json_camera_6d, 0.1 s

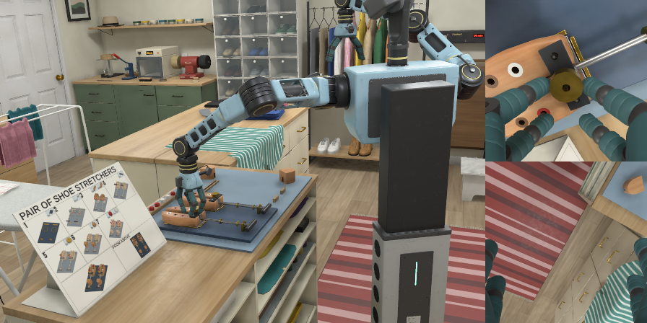R 408 -414 1952, 5 95 31, -100 8 -6, 112, tips 19 -66 131, 19 66 131, -19 66 131, -19 -66 131. L -168 158 1624, 5 95 31, 65 20 -73, 25, tips 19 20 132, 19 -21 131, -19 -19 131, -19 20 131. Base. Camera 1605, -5 -95 -31
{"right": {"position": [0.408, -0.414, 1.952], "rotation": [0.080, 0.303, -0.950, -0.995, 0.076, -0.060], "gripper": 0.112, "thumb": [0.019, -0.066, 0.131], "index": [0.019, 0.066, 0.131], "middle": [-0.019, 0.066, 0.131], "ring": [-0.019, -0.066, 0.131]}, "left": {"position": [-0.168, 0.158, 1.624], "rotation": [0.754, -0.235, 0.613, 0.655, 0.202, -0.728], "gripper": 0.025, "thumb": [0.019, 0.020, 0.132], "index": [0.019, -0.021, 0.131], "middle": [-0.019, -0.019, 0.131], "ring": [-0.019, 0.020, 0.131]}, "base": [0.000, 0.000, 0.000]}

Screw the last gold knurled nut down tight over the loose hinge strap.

{"right": {"position": [0.408, -0.414, 1.953], "rotation": [0.080, 0.304, -0.949, -0.995, 0.075, -0.060], "gripper": 0.112, "thumb": [0.019, -0.066, 0.131], "index": [0.019, 0.066, 0.131], "middle": [-0.019, 0.066, 0.131], "ring": [-0.019, -0.066, 0.131]}, "left": {"position": [-0.170, 0.157, 1.626], "rotation": [0.852, -0.200, 0.483, 0.521, 0.241, -0.819], "gripper": 0.010, "thumb": [0.019, 0.014, 0.130], "index": [0.019, -0.013, 0.129], "middle": [-0.019, -0.012, 0.129], "ring": [-0.019, 0.013, 0.129]}, "base": [0.000, 0.000, 0.000]}
